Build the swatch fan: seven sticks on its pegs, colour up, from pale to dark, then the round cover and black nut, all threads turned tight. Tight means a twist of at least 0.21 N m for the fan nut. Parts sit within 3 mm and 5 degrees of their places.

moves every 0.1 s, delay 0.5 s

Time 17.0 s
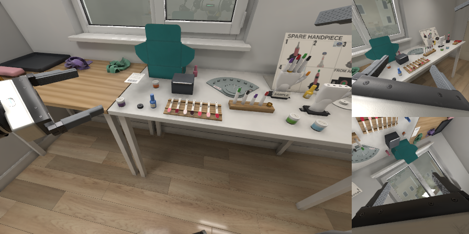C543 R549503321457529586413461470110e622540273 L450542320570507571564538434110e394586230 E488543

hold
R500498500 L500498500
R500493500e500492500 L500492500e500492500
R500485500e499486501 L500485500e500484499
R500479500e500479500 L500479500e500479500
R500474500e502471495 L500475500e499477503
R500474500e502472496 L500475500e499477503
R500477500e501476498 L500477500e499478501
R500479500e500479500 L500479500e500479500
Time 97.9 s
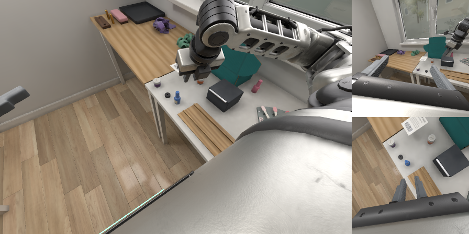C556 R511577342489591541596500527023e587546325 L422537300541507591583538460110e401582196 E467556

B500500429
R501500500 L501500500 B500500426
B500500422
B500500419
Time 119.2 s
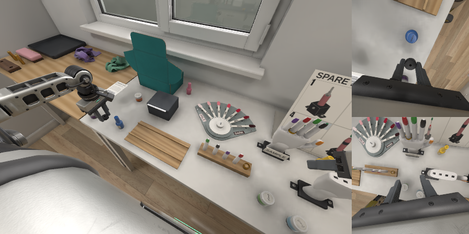C551 R589584282505593537599500487050e624544201 L418619350500600501457500410029e386555286 E526550

L547497498500465499500e527534521
L548499498500462500500e528526523
L545499499500460500500e525512524
L542499499500459500500e524507522
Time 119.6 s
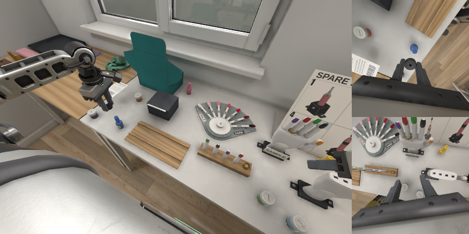C551 R589584282505593537599500487050e624544201 L433602350500600500488500401029e388549294 E526550

L540500498500459499500e523503521
L539500498500460499500e523501520
L537500499500460500500e524501519
L537500498500460500500e525501518
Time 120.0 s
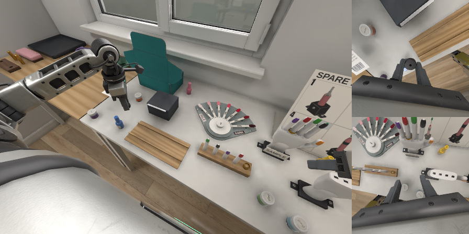C551 R589584282505593537599500487050e624544201 L453601349500600500542500409029e399559304 E526550

L537500498500460500500e525499518
L537500498500460500500e527500516
L537500499500459500500e529500515
L537500498500459500500e529499514
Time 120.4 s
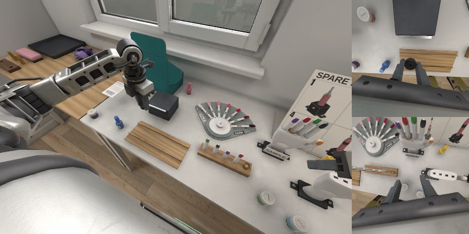C551 R589584282505593537599500487050e624544201 L469601348500600500582500442029e407561310 E526550

L538500498500460500500e531499513
L539500498500460500500e533497512
L541499498501460500500e536499510
L544499498501460500500e539498509
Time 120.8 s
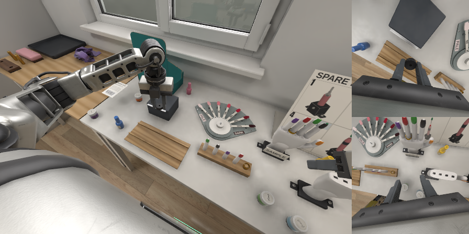C551 R589584282505593537599500487050e624544201 L485602347500600499600500498029e418561318 E526550

L547500498500460499500e542497507
L550500498500461499500
L553500497500464500500
L555503497500469500500
